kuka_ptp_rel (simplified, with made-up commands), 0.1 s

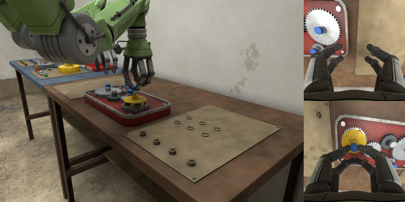R joints -28 -11 34 90 120 148 50, 403 -25 889, 0 0 -100, -14 99 0, 14, tips 18 -15 146, 18 15 146, -18 6 143, -18 -6 142. L joints 13 -7 29 93 116 153 13, 442 279 894, 0 0 -100, 0 100 0, 59, tips 19 37 147, 18 -37 147, -18 -38 147, -18 37 146. Torso joints 774. Base. Camera -15 -624 1082, 59 74 -32, 78 -62 -1

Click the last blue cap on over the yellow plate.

R: PTP_REL {A1 0.08, A2 0.19, A3 -0.65, A4 0.15, A5 0.56, A6 -0.71, A7 0.49}
R: GRIP(0.2)
L: GRIP(58.9)
